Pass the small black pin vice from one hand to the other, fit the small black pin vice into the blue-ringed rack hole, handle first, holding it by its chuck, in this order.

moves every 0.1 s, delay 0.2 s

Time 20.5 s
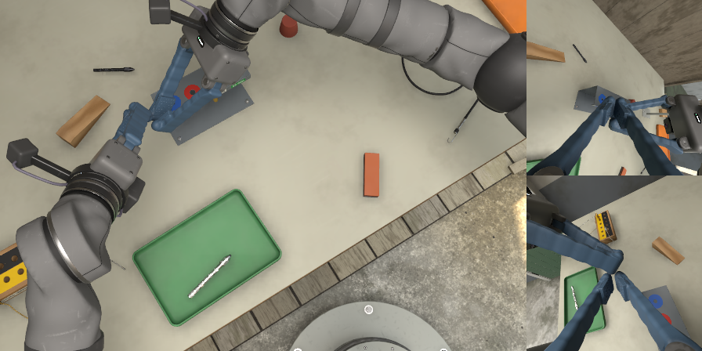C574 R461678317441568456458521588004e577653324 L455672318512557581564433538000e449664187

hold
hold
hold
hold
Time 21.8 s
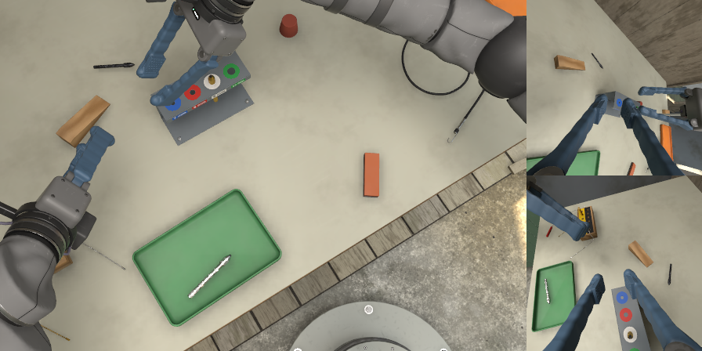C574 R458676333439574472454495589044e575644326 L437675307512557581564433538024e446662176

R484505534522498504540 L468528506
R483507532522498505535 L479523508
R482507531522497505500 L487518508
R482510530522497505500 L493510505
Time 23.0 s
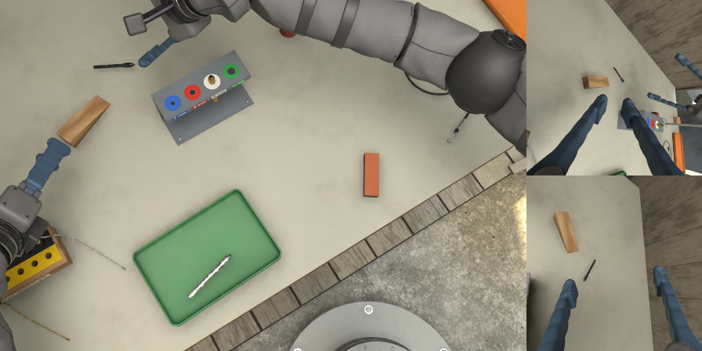C574 R441685363428566522452430554124e566646320 L420689309512557581564433538024e448663181

R487520514521498505500
R486524513517498504500
R486528512512499503500
R486528510
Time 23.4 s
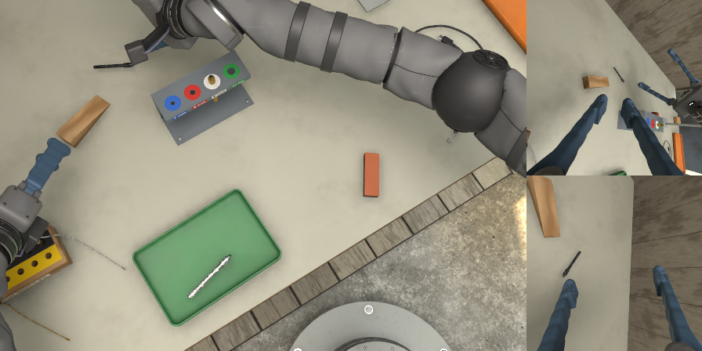C574 R436692369424555535455417532124e563651316 L420689309512557581564433538024e448663181

R490525507
R494515505
hold
hold
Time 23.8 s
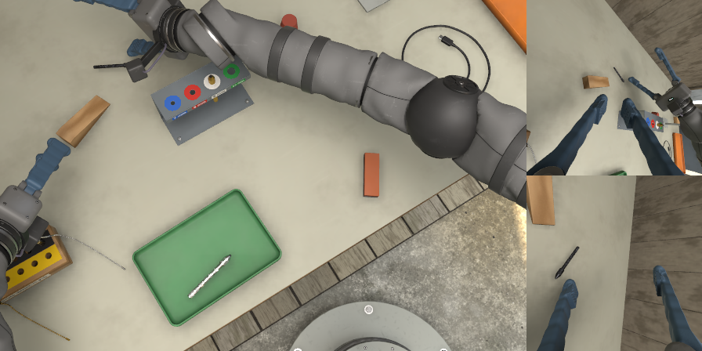C574 R431701373422549540456413522124e553651307 L420689309512557581564433538024e448663181

R500501500
hold
R500501500
R501505499
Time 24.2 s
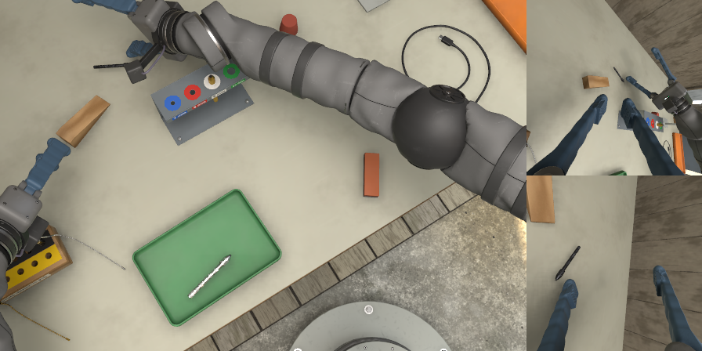C574 R431702373423549540456413523124e550650304 L420689309512557581564433538024e448663181

R502508499500500499500
R501510498
R500508498
R498505495499500499500
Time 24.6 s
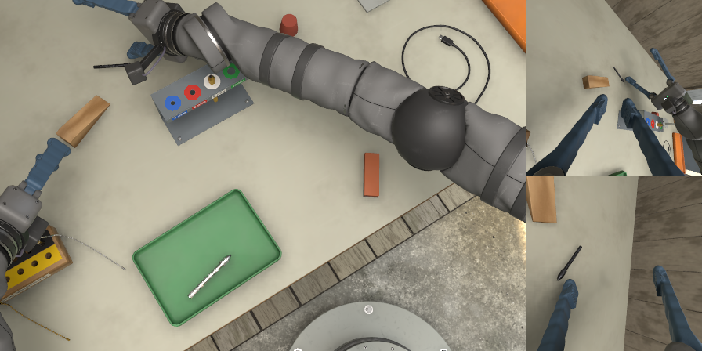C574 R431704373423549540456413523124e549650304 L420689309512557581564433538024e448663181

R498504493498500497500
R497504489497500495500
R496504485497500495500
R496504485497500495500
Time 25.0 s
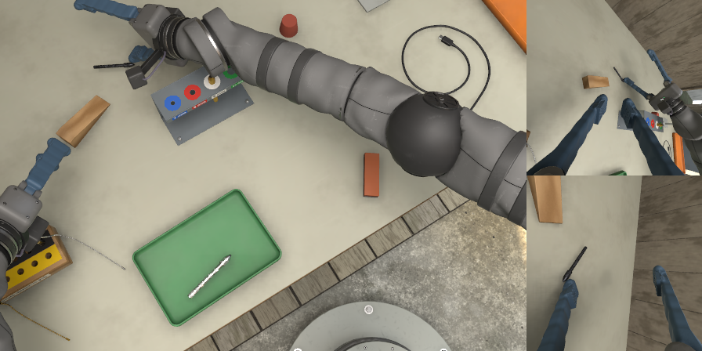C574 R431706372424551540455414523123e547649302 L421689309512557581564433538024e448663181

R496503485497500496500
R494503484497500496500
R493503483
R492502485498501498500
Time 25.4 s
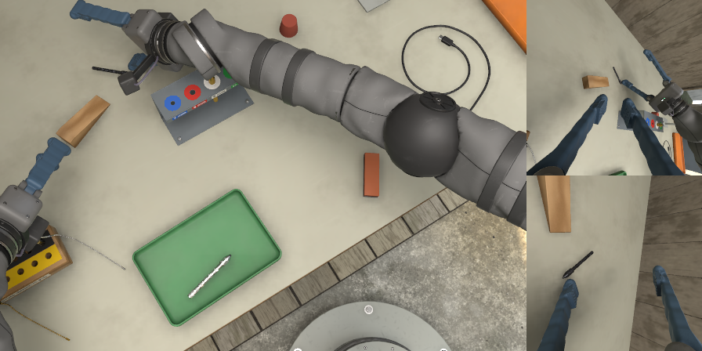C574 R430707367427558538448418525124e546648301 L421689309512557581564433538024e448663181

R494502488
hold
hold
R498501499500500501500
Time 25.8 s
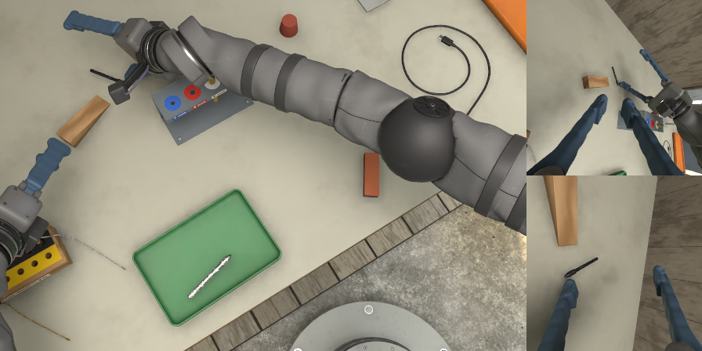C574 R428707363429560537446420527124e544647299 L421689309512557581564433538024e448663181

hold
hold
hold
R498501497498503501500
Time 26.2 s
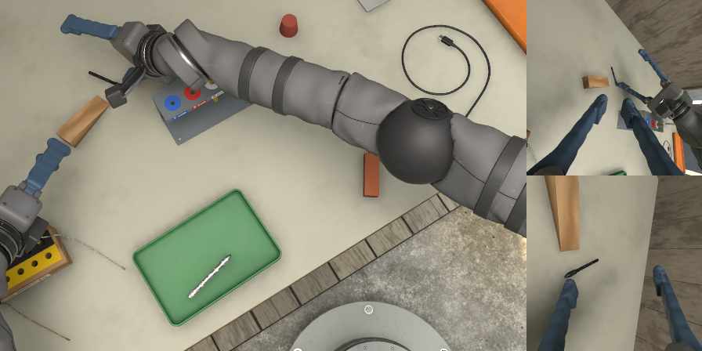C574 R427707362429561537446420527124e544647298 L421689309512557581564433538024e448663181

R498501495496505501500
R496501492496507501500
R495501491498507501500
R493501491499506501500
